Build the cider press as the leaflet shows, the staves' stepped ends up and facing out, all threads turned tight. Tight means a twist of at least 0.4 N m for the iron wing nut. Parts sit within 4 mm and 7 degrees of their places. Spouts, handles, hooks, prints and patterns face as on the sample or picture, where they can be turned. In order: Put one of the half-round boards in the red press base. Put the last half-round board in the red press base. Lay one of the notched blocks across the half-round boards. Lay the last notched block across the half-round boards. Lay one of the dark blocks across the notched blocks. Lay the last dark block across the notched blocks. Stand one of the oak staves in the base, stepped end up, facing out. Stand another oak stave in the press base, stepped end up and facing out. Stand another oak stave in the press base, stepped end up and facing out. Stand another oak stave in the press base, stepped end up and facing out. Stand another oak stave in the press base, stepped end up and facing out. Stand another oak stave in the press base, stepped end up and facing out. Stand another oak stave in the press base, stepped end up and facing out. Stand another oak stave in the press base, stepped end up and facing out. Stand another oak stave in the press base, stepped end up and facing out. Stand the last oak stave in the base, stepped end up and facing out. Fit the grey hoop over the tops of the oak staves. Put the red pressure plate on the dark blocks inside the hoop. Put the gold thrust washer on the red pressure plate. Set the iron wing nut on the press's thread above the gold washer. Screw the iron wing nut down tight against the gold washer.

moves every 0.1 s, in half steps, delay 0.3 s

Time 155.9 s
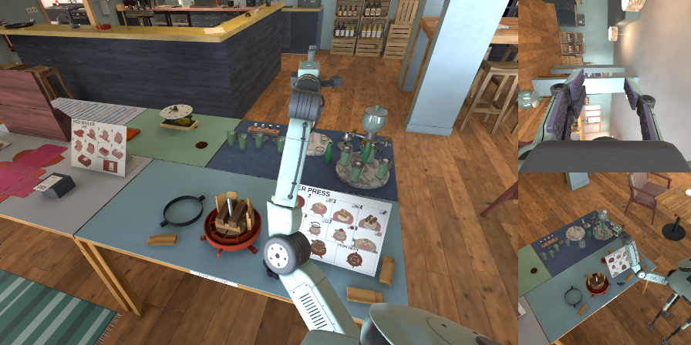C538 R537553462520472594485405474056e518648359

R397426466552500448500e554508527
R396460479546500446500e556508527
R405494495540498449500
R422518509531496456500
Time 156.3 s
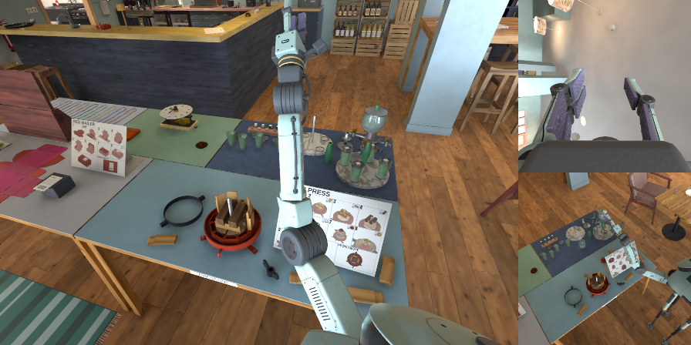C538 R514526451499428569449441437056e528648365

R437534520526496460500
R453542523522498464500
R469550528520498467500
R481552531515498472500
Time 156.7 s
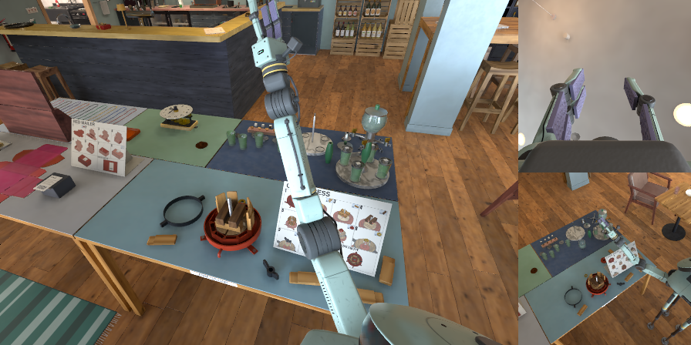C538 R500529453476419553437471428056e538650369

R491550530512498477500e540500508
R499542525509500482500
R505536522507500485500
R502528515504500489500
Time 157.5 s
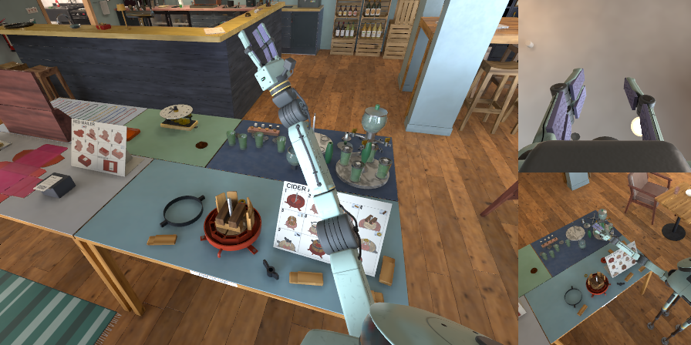C538 R496546462453422541433501425056e550651372

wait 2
R499500497501500498500
R497498489505498496500
R491496469512496488500
R479498445521494477500
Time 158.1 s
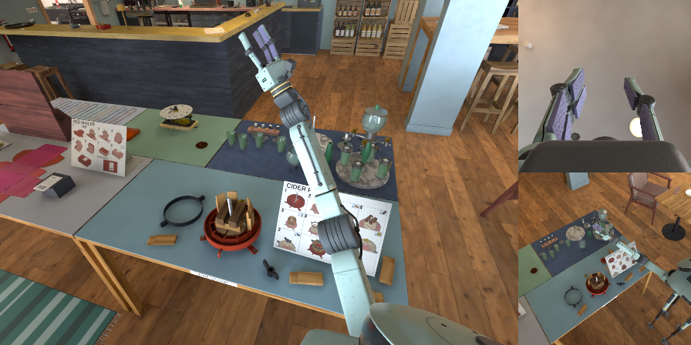C538 R496546462452422541434502425056e551651372

R467512427527490467500
R451542415529484455500
R435586414527480439500
R428640422519478425500
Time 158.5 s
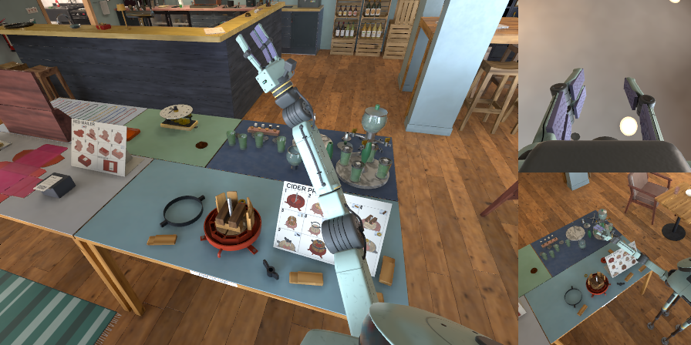C538 R493546454442424530437518424056e558652373

R435704433509478412500
R462764451496478402500
R503816467480482393500
R559844472468488390500
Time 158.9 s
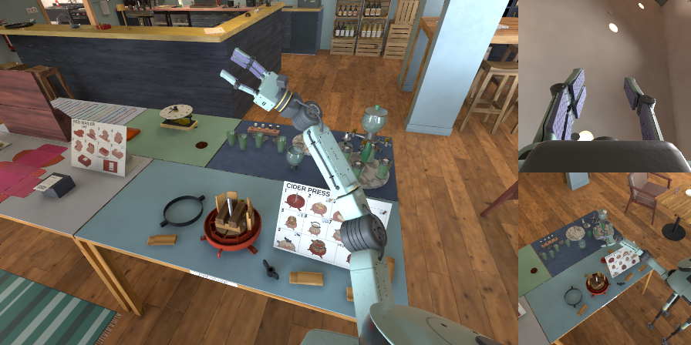C538 R477575434407465507473557423056e576654373

R614854466457494388500
R659832453448498392500
R689802434444504399500e579508458
R701754418445508409500e572510457
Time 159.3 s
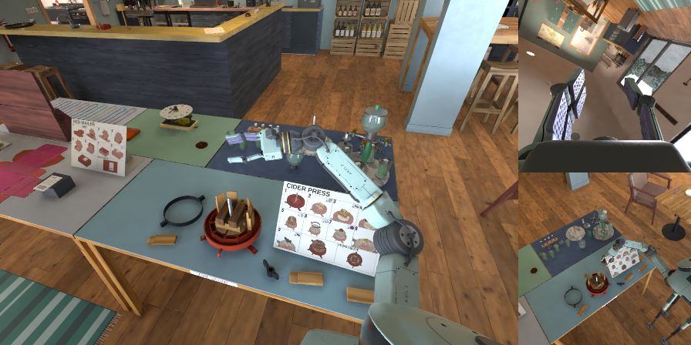C538 R483637428405532498517546413056e598657367

R690698409450508421500e560506459
R670652406455508431500e548502463
R635606418465506446500e534500471
R597566439473504463500e522498478
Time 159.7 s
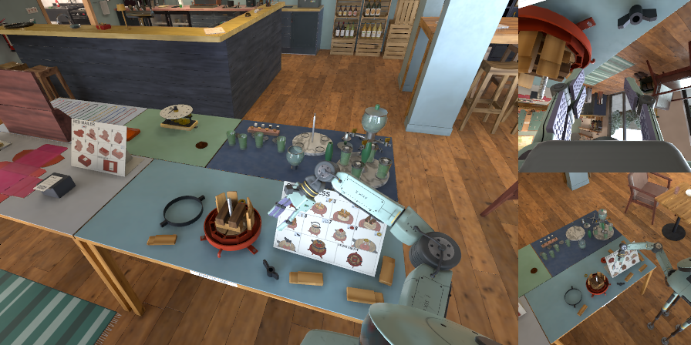C538 R528702411451583475525486404056e615659357

R558536462484502476500e511500490
R523512486
hold
hold
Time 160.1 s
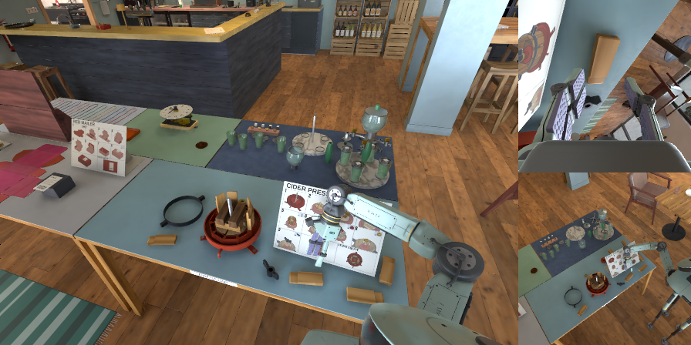C538 R549718398473587460514462409056e622660351

hold
R523498486505504503500
R548494471513510505500
R570492458521516508500
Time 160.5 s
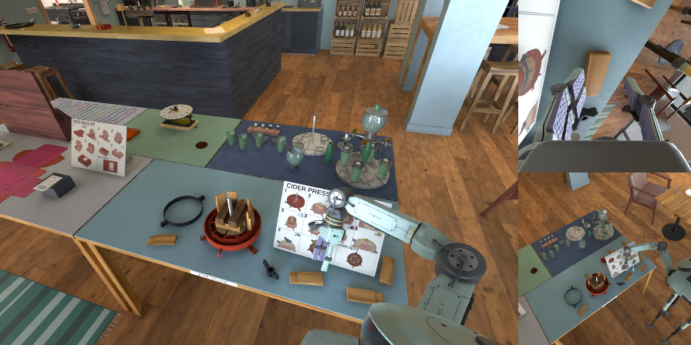C538 R550719397475588458514461409056e621660352

R585496448524520510500
R591502445523522512500
R591506445523522512500e565512345
R587514448524522510500
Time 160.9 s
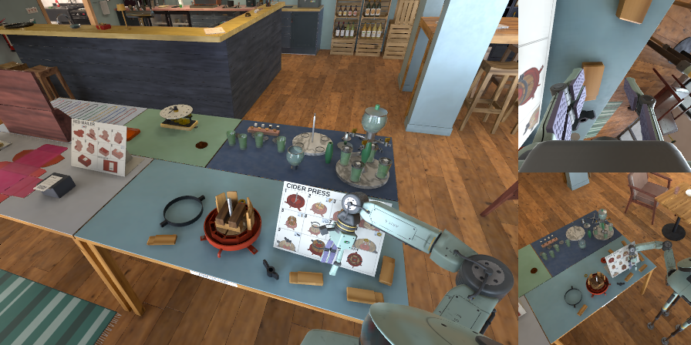C538 R562718390468590471507472404056e637659331

R585522448524522510500
R564530464520518510500
R541536478516514508500
R518524490
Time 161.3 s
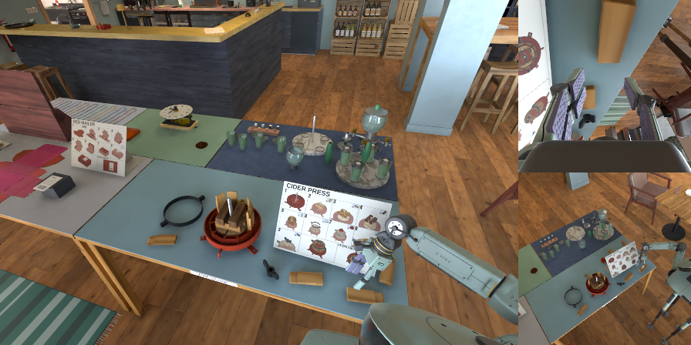C538 R581720378458591495492491401056e649664297

R507508497502502501500
hold
R500500500
R500504500
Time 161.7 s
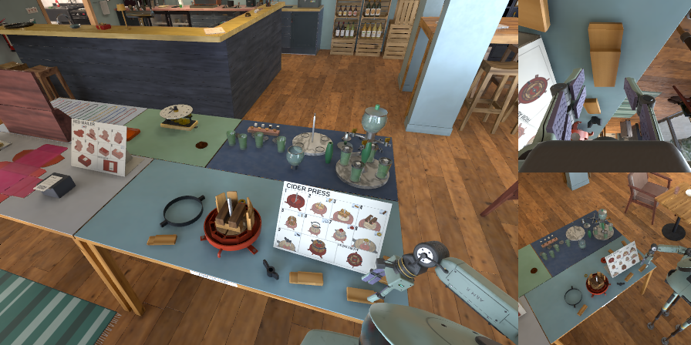C538 R589726374453588508484500401056e650670285

R500524500
R501542498500502500500
R499542497
R500528500
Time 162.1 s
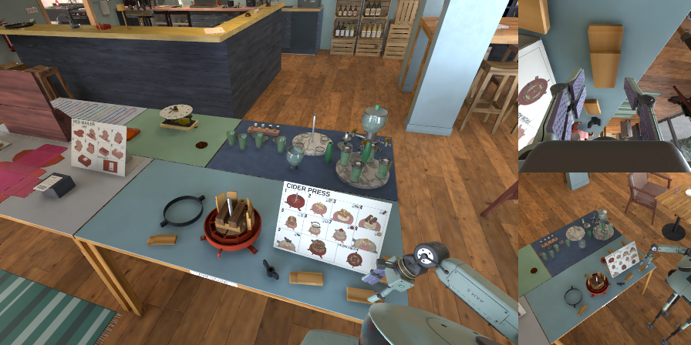C538 R589729374454588507483500401056e651671285

R500514500
hold
hold
R500498500501500498460
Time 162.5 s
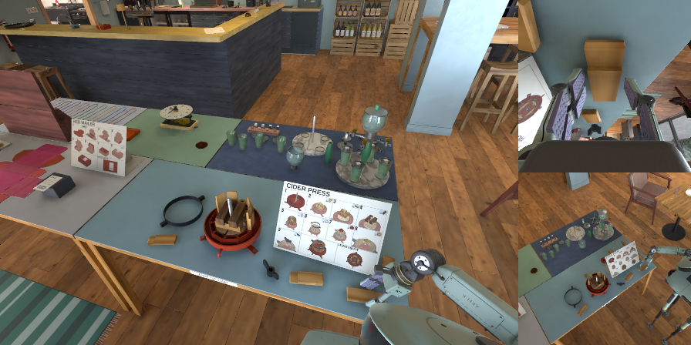C538 R589734374454588508483500401056e651674285

R500500500500500500460
R500502500500500500460
R500502500500500500460
R500500500500500500460
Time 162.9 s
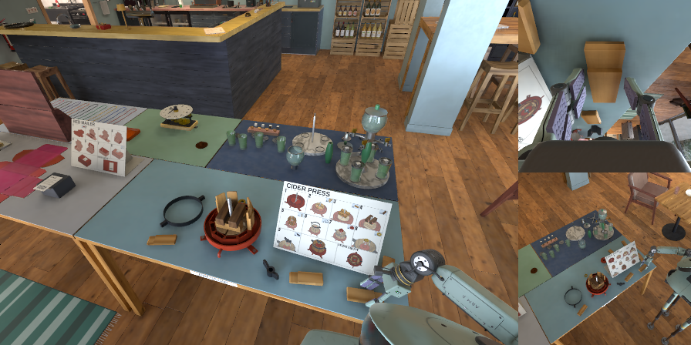C538 R589734374454588508483500402052e651674285

R500500500500500500490
R500500500500500500490
R500500500500500500490
hold
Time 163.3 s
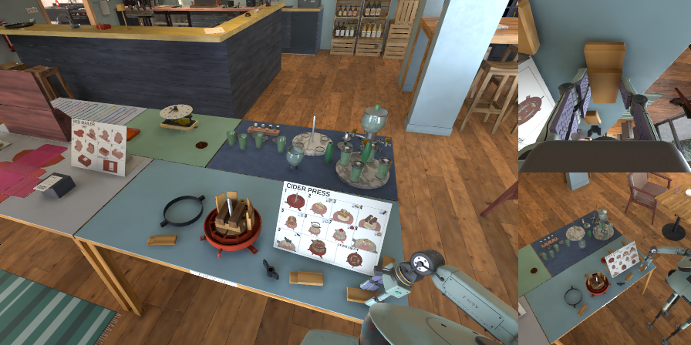C538 R589735374454588508483500401042e651674285

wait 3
R493476503501496494500
R481452508504494489500
R451444520507488481500
R424450529511484474500
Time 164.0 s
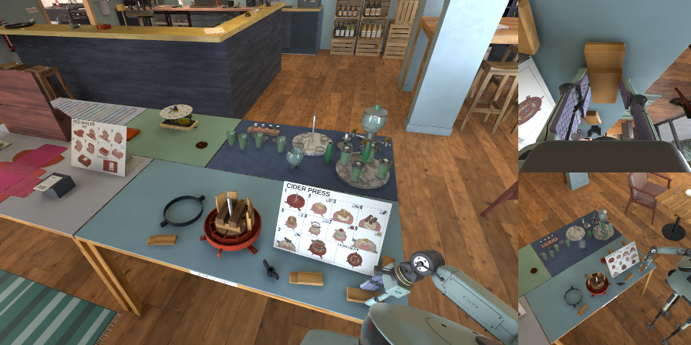C538 R589734374454589508483500401042e651673286

R408456536512484472500
R403462537512484472500e466444610
R400466538514484473500e461472623
R399470540513484475500e455498634
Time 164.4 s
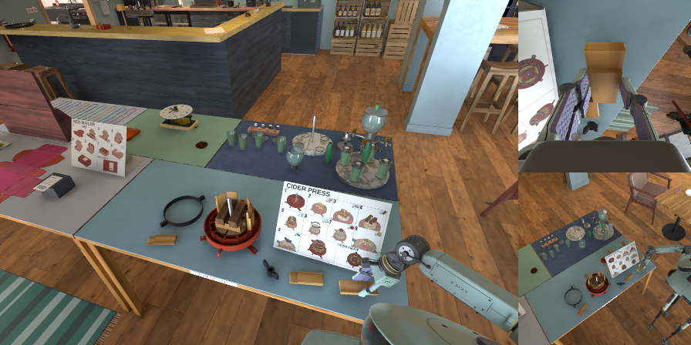C538 R574722380471595511495510401042e647657301

R399472540513484475500e441502637
R402476539513484475500e425500632
R399476540513484475500e412500627
R397478539512486477500e400500617
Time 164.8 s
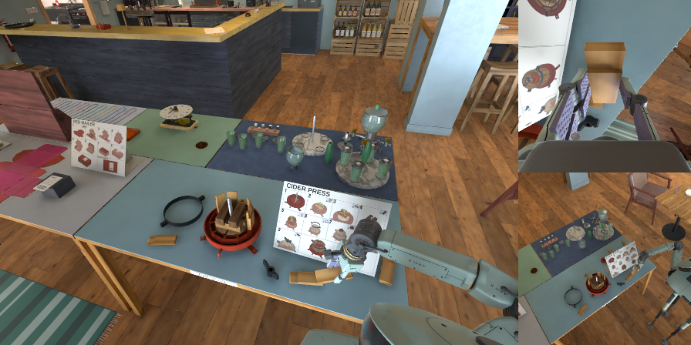C538 R555715387487598516508517402042e636654330

R397480539513486475500e386504609
R398482537513484475500e379490588
R397482536513484475500e370472569
R397480536513486475500
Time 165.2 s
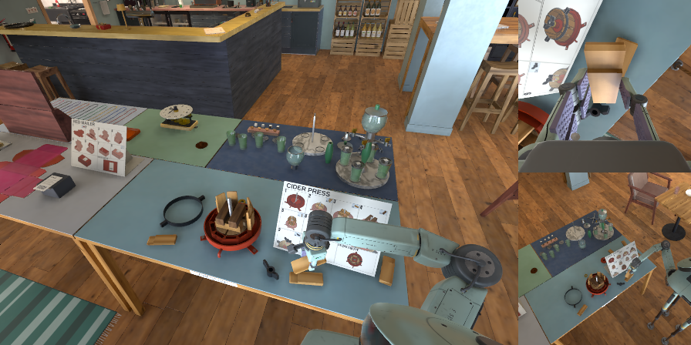C538 R530710397505597525525523406042e614654356

R397478536513484475500
R398478534513484475500
R398478534513484475500
R396476533513482475500
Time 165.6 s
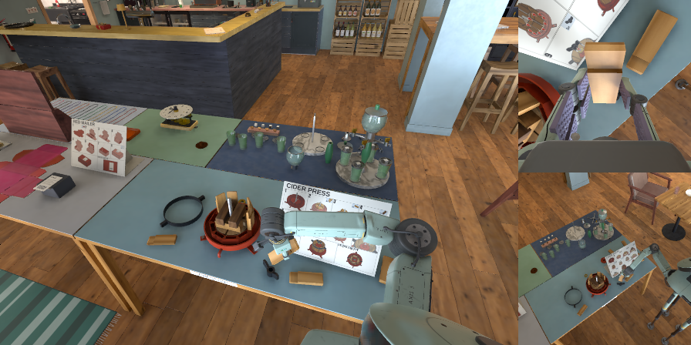C538 R510706404519592534538525411042e584648368

R396478533514482473500
R395480535515482472500
R396484538515482472500
R397490539514480469500
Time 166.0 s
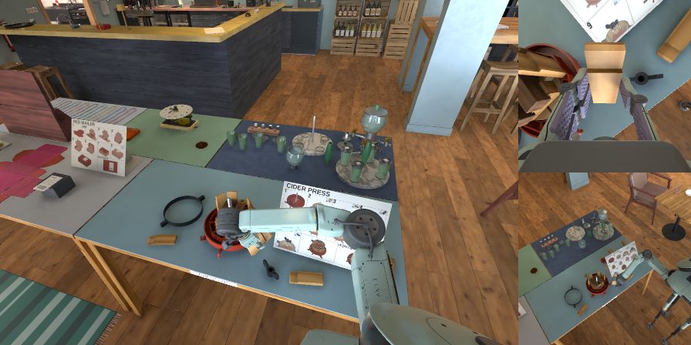C538 R487701411532584544553523418042e553646370

R403500542512480468500
R410508542513480466500
R427514540513480466500
R448516536512482468500
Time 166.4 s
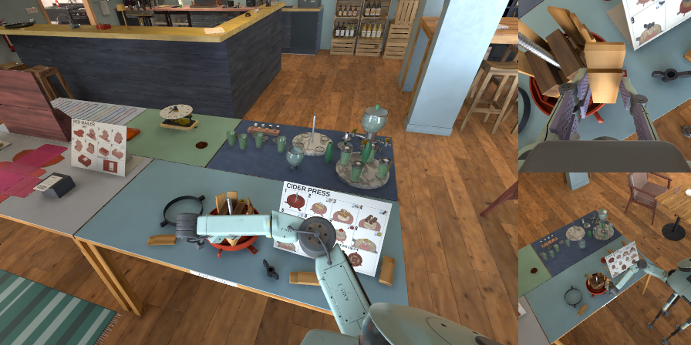C538 R465698418543571556567517428042e523651364

R472514532511484469500
R488512523508488475500
R498508515504492486500
hold
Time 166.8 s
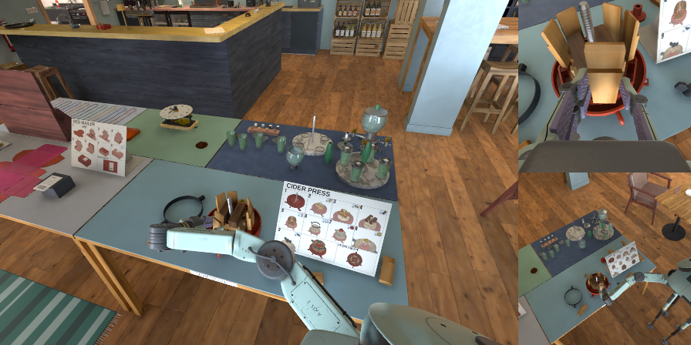C538 R450700426551554568578505438042e504662355

hold
R502502501500500500500
hold
R502506501
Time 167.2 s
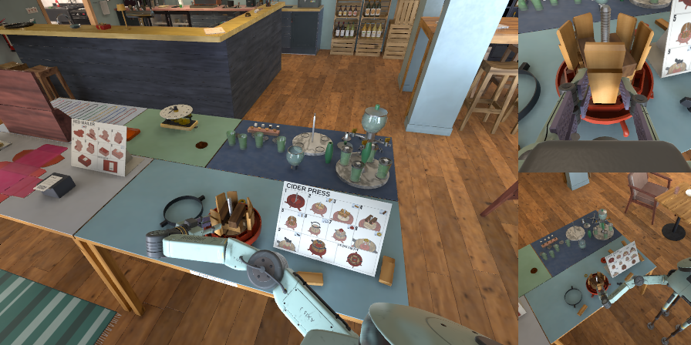C538 R450702428552547572581500442042e503663354

R502510501
R502516501
R500520500
R500522500
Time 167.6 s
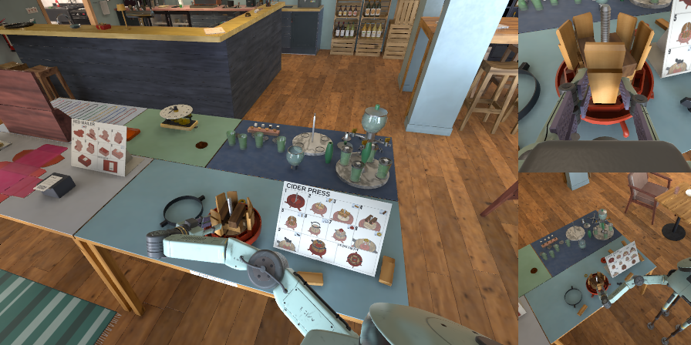C538 R450702428552547572581500442042e503664355

R500524500
R500526500
R500524500
R500514500
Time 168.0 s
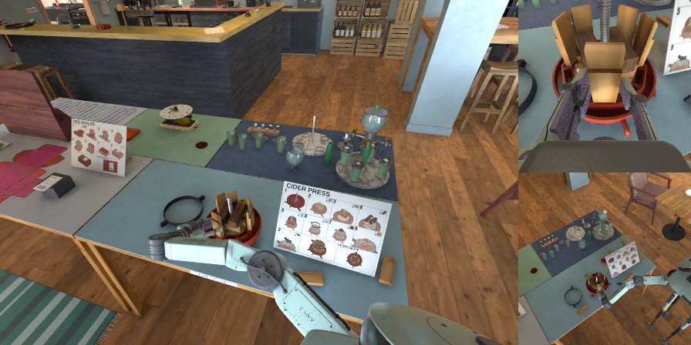C538 R450707428552547572581500442042e503666355

R500504500
hold
hold
R500502500500500500510
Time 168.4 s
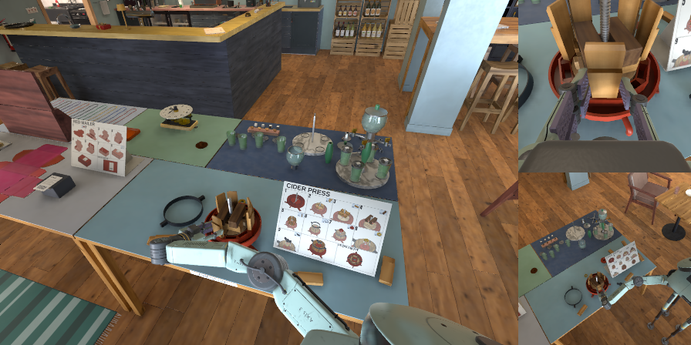C538 R450711428552547572581500442042e503667356

R500502500500500500505
R500502500
hold
R493494489
R483482471499502502500
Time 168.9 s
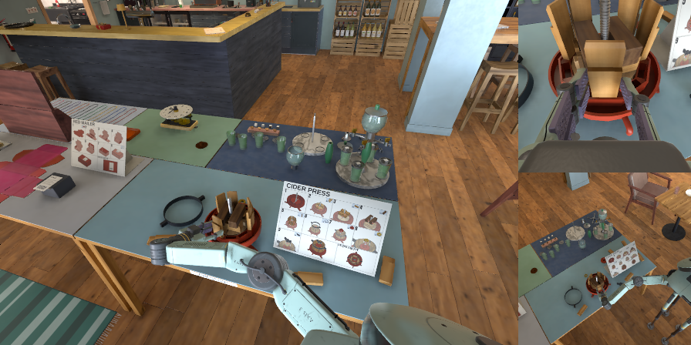C538 R450711428552547572581500442047e503668356

R493488449495504509500
R528508433489506519500
R563524430484508523500
R581530432483510525500
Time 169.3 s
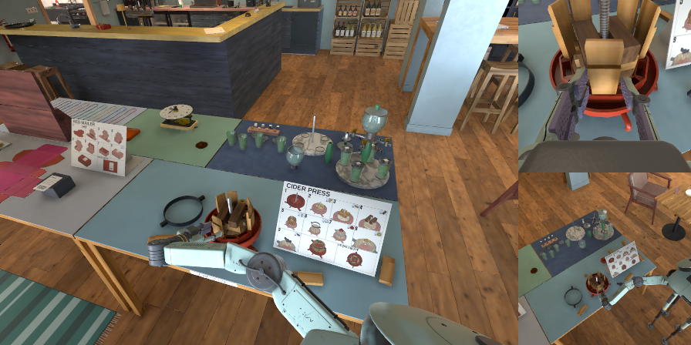C538 R448709424552548571581501441047e503665355

R586532435483510525500
R592532441482512522500e610484545
R597528446483514520500
R602526454483516520500
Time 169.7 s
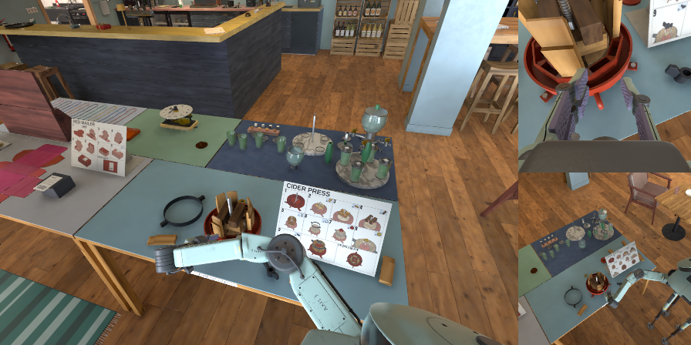C538 R463715407544565562577509436047e524656366

R602518463484518519500
R607512469485520514500
R611506474486522512500
R611502478488522512500
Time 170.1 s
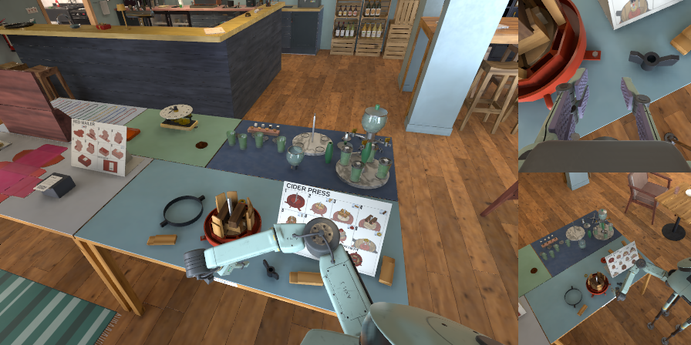C538 R482720398540576552570512429047e548653373

R610500480488522512500
R610498480491522511500
R613496479491520511500e621500470
R607494478492518509500e616504462
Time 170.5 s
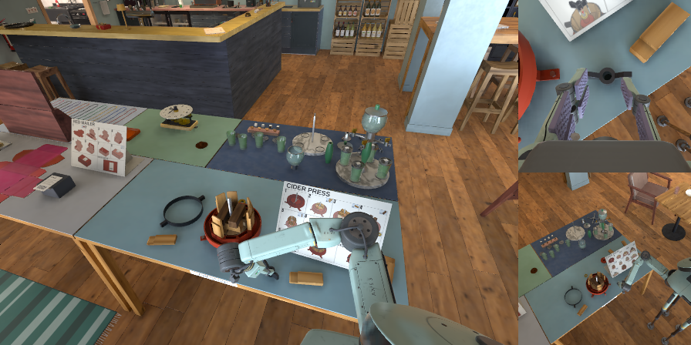C538 R505721393538584539558512419047e573651372

R609494477494518510500
R608494476496518511500
R610494475494518510500
R606496475494516510500
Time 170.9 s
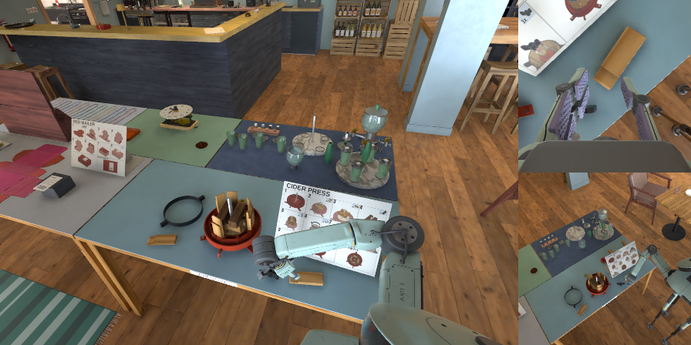C538 R531719388535589528543512411047e599651364

R608496476496516511509
R608496476496516511500
R605496477495516509500
R607496478495516509500e576532396
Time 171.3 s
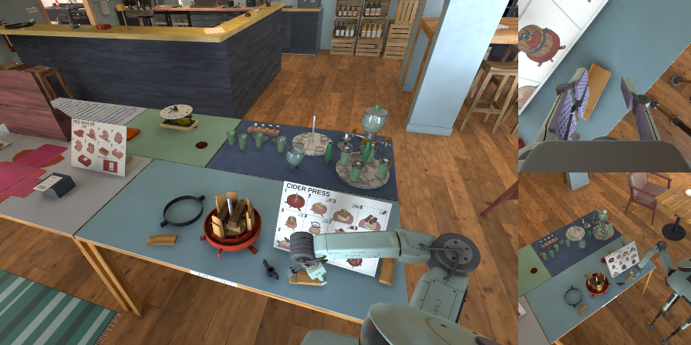C538 R552718383530593522532512406047e624653346

R607494478497516510500
R606496479497516510500
R606496479495516509500
R606496479495516509500
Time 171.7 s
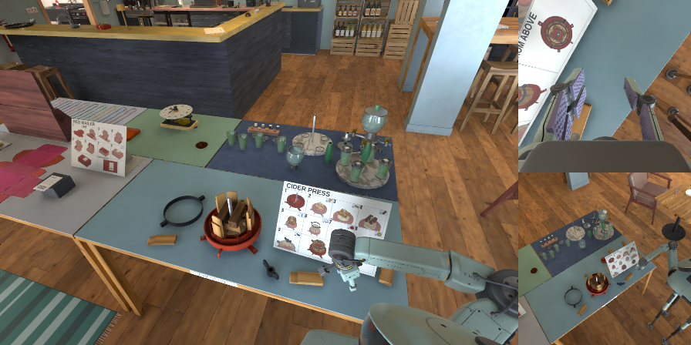C538 R575717378525596516520511403056e641660322

R607496478495516509500e521510396
R608496479496516511500e509492396
R606496479497514510500
R607496480497516510500
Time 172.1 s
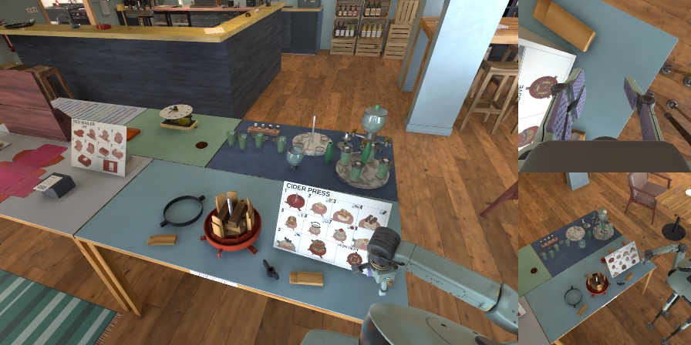C538 R599716374518598510507509401056e649665299

R608496479495516509500
R606496479495514509500
R606496479497514510500
R608498479497516510500
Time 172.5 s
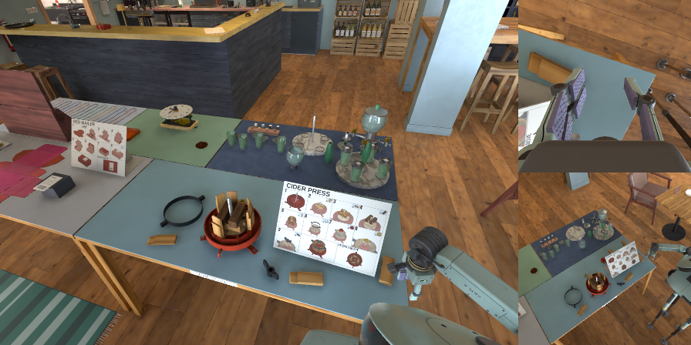C538 R622715369511599505495506400056e650667282

R597498481495514509500
R585498483496512507500e496486488
R557498490498508503500e493472489
R526498495e495478497
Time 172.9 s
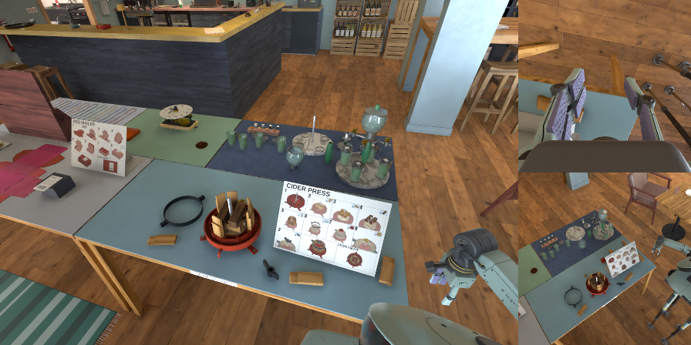C538 R645715365503600501484502401056e649670275

R504498500500502500500
hold
R500500500
B500498500
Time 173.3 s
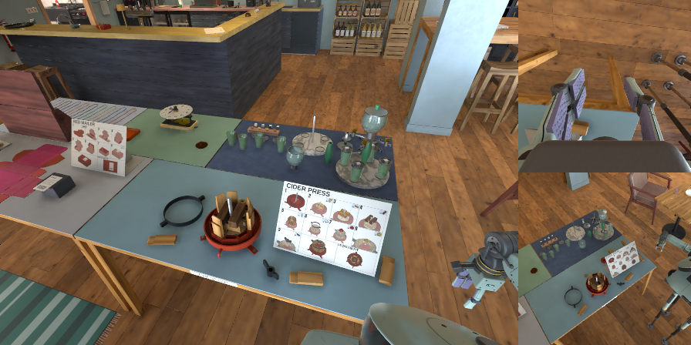C538 R656714363500600500479500402056e648666274

B501492500
B502484500
B502476501
B503470501
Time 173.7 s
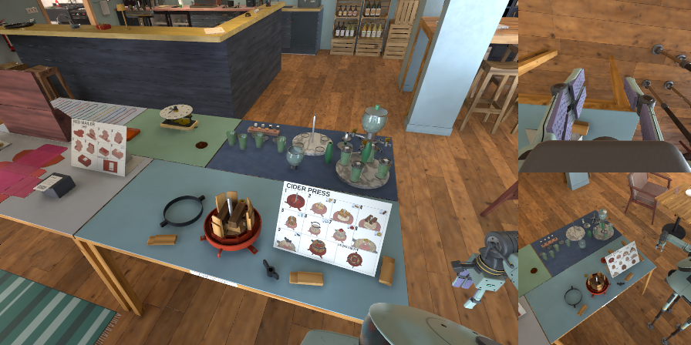C538 R656714363500600500479500402056e650666273

B503466501
B503464501
B504463501
B504465501
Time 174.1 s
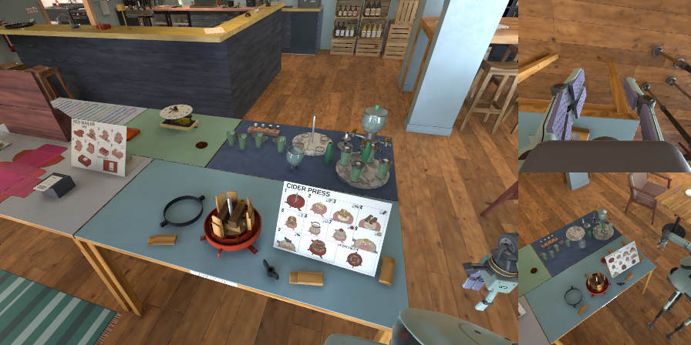C538 R667714361500600500479500402056e662666271

B503469501
B502476501
B502482500
B501490500
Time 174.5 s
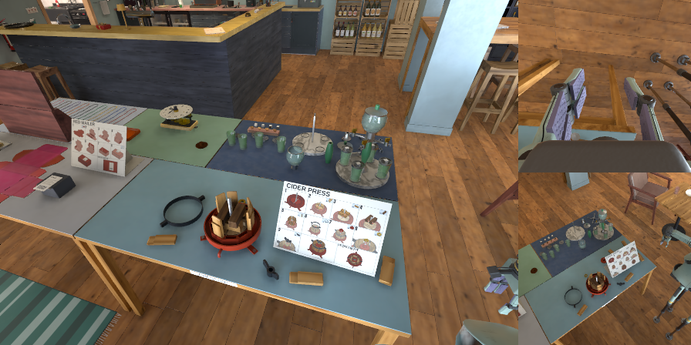C538 R682714358500600500479500402056e676666268

hold
B500499503
B501497505
B503493508
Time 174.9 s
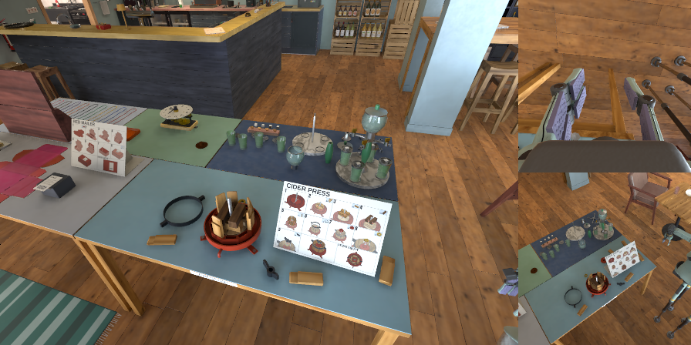C538 R688714356500600500479500402056e682666267

B504490510
B504488513
B504487515
B506484518
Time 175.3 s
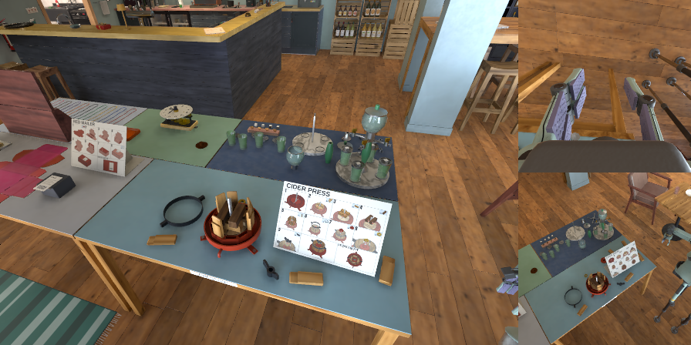C538 R688714358500600500481500402056e683666270

B507482520
B507480523
B508478525
B509476527
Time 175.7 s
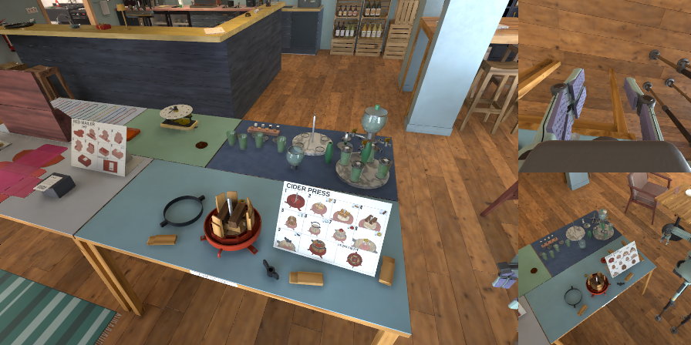C538 R688714364500600500486500401056e688666276

B510474529
B510472532
B511471534
B512469536
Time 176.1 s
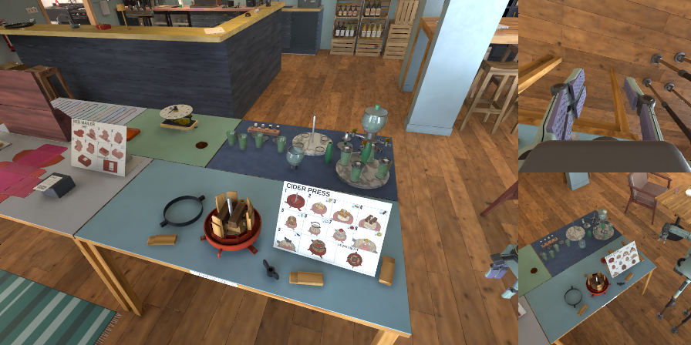C538 R687714373500600500494500400056e695666285

B513467537
B513465540
B514464541
B514463542
